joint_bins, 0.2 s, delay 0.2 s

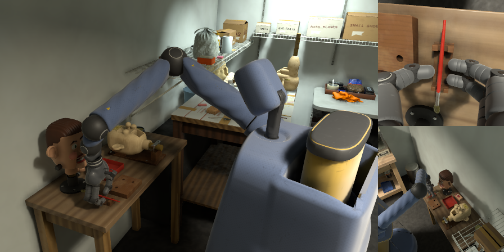R joints 120 -6 -114 98 -69 25 82, 650 201 21, 4 -14 -99, -31 94 -14, 21, tips 0 -22 159, 15 21 160, -15 21 160. Torso joints 460. Base. Camera -248 813 813, 55 -73 -41, -79 -61 3

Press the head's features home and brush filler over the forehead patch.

134 136 137 138 127 133 133 83 128 128 128 128 128 128 128 128 128 128 128 128 128
